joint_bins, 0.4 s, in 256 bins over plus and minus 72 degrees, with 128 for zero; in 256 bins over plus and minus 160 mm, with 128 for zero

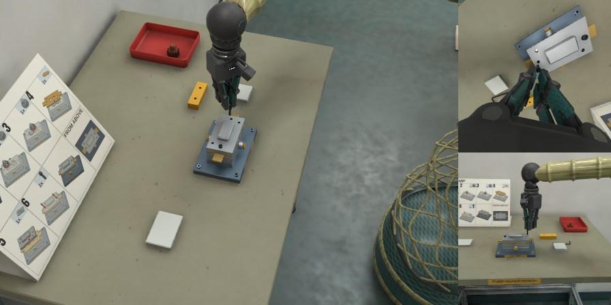R joints 115 18 67 77 117 82 -62, 851 5 127, 0 0 -100, 91 42 0, 8. Torso joints 504. Camera 930 1039 1132, -5 -65 -76, -100 8 0

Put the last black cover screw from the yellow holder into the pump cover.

128 128 128 128 128 128 128 1 128
